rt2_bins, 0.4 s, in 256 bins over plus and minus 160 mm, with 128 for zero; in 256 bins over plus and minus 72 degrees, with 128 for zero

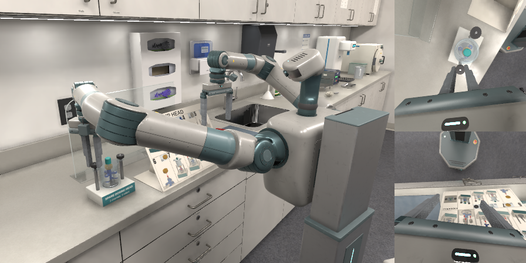R 435 80 235, 0 0 -100, 0 100 0, 128. L 494 607 155, 0 0 -100, -74 -67 0, 26. Base. Camera -479 891 615, 75 -57 -34, -61 -79 0

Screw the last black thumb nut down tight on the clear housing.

0 128 128 128 128 128 128 0 128 128 128 128 128 43 214 128 128 128
